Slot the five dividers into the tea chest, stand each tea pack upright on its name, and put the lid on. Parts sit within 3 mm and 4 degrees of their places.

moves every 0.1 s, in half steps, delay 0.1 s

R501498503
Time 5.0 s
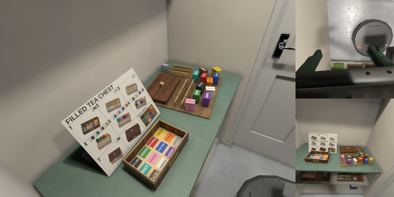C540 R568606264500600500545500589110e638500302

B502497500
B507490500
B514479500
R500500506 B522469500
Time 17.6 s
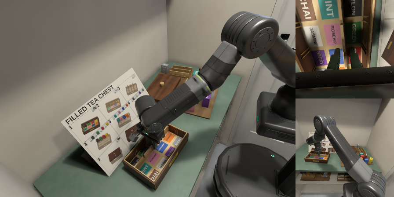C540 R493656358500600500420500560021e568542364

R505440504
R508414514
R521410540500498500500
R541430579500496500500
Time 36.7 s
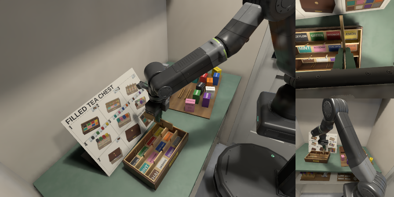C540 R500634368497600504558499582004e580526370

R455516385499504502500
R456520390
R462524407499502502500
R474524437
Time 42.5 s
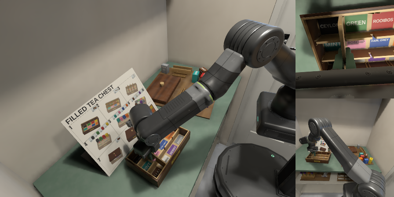C540 R491654343503600497560500580004e568546357

hold
hold
hold
R502490501501500503500
R501480503503500503500
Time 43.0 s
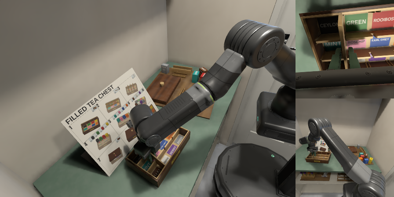C540 R492654342503600498560500580016e568546356

R495470507504500506500
R486466514507500509500
R475468521510500512500
R466474528512500515500
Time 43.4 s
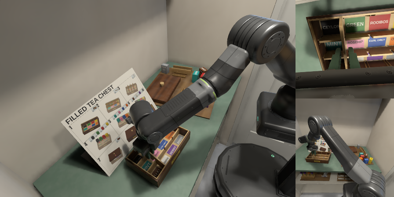C540 R489649344498600502560500580016e570543357

R463480531512500515500
R466488528508502512500
R479494518505502508500
R493498508
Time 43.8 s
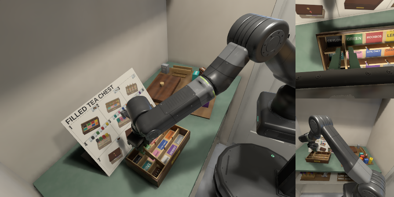C540 R482645350489599509561500579016e569543358

R501498503
hold
hold
R513502494503498503500
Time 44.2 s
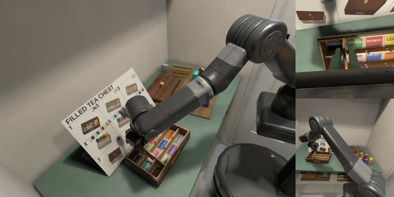C540 R481645351488599510561500579016e569543358

R523506485505498508500
R532508478507500511500
R535510475508500512500
R534512478508500512500
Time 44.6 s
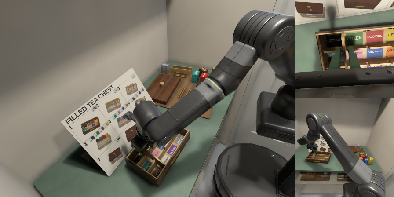C540 R487648347481597515560500580016e573540354

R528510481507500511500
R519506488506500507500
R512502492503500503500
R505500498
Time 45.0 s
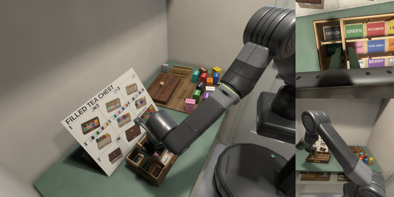C540 R491649343476595519560500580016e576538351

hold
hold
R504498501500498500484
hold
hold
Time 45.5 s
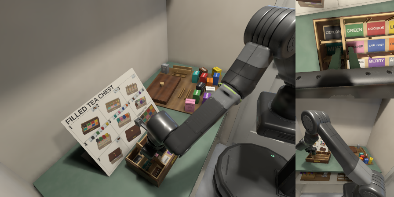C540 R491650343475595518559500580016e576538351

hold
hold
hold
R501494503
R499490504
